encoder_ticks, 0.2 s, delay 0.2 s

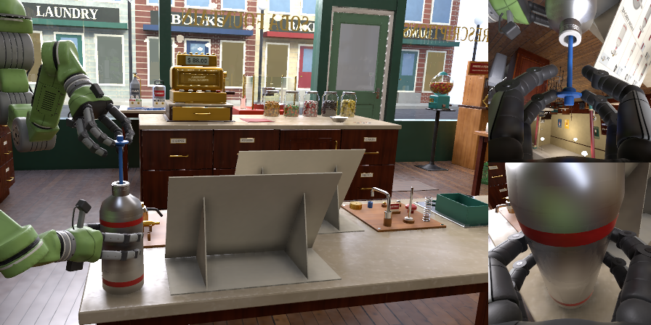R joints 38 -19 61 37 113 -117 26, 498 -221 110, 49 84 -25, 86 -50 0, 86, tips 19 -52 148, 18 50 147, -18 49 147, -18 -52 147. L joints -49 5 53 81 30 -119 -40, 489 -204 324, 57 -38 -73, 56 83 0, 28, tips 19 22 147, 18 -22 147, -18 -24 147, -18 23 147. Torso joints 711. Base. Camera 737 -1151 493, 4 98 -21, 100 -3 3
2484,1828,2744,2465,3336,722,2341,86,19,-52,148,18,50,147,-18,49,147,-18,-52,147,1491,2102,2650,2972,2390,694,1597,28,19,22,147,18,-22,147,-18,-24,147,-18,23,147,711,0,0,2048

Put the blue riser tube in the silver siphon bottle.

2484,1828,2744,2465,3338,722,2340,71,18,-30,147,18,11,141,-18,11,141,-18,-9,141,1489,2042,2566,3010,2304,853,1534,29,19,22,147,18,-23,147,-18,-8,142,-18,8,142,711,0,0,2048
